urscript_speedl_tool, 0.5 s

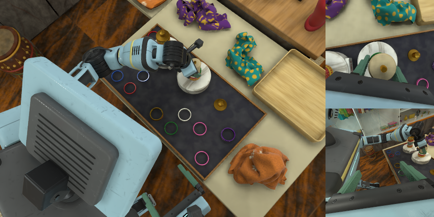R -54 648 -10, -57 40 72, 79 4 61, 110. L 56 895 445, 40 90 16, 36 1 -93, 56. Base. Camera 1004, -8 95 29, 100 9 0

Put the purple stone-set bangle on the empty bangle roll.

speedl(in_tool([0.000, 0.000, 0.000, 0.00, 0.00, 0.00]), a=5) # right
rq_move(0) # right
speedl(in_tool([-0.001, 0.001, -0.010, 0.00, 0.00, 0.00]), a=5) # left
rq_move(87) # left
set_base([0.000, 0.000, 0.000])
